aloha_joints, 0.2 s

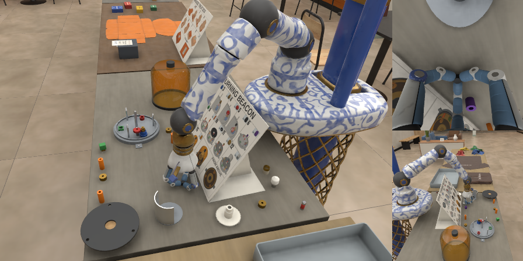R joints -40 59 -16 91 25 33 69, 500 241 -1, 0 0 -100, 52 -86 0, 10, tips 0 -13 132, 11 6 132, -11 7 132. Torso joints 582. Base. Camera 635 894 722, -20 -77 -60, -97 23 4
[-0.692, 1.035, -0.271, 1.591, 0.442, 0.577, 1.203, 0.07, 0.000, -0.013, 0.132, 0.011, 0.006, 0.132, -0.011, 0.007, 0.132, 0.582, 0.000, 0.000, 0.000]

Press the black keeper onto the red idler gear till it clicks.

[-0.695, 1.024, -0.274, 1.597, 0.440, 0.583, 1.205, 0.00, 0.000, -0.010, 0.131, 0.007, 0.005, 0.130, -0.008, 0.005, 0.130, 0.582, 0.000, 0.000, 0.000]
